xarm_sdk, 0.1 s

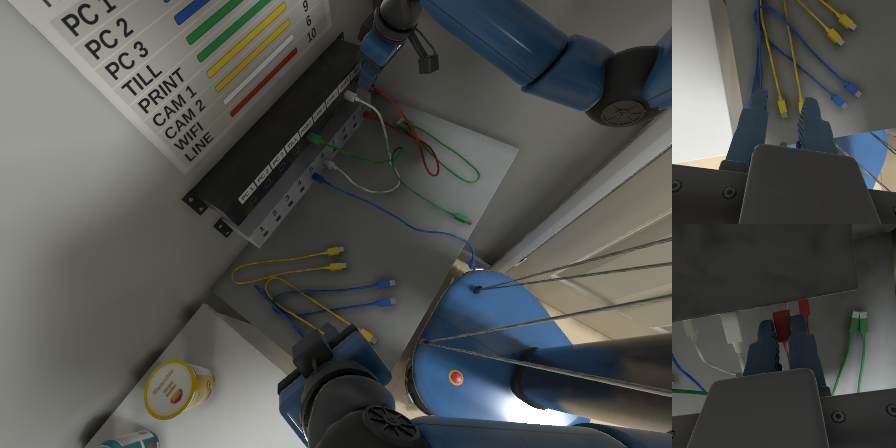R 604 -173 1025, 39 1 -92, -1 -100 -1, 13. L 383 288 1057, 46 -15 -87, -31 -95 0, 28. Base. Camera 308 269 1464, 34 -29 -90, -81 -57 -13
right.set_servo_cartesian([604.1, -172.5, 1024.7, -179.2, -23.0, -0.8])
right.set_gripper_position(116)
left.set_servo_cartesian([382.7, 287.8, 1056.9, -179.9, -29.2, -18.1])
left.set_gripper_position(251)
base.move(0.0, 0.0, 0.0)

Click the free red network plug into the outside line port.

right.set_servo_cartesian([599.1, -173.4, 1023.3, -179.3, -23.8, -0.9])
right.set_gripper_position(0)
left.set_servo_cartesian([384.9, 287.5, 1056.2, -179.9, -29.1, -18.1])
base.move(0.2, 0.1, 0.0)
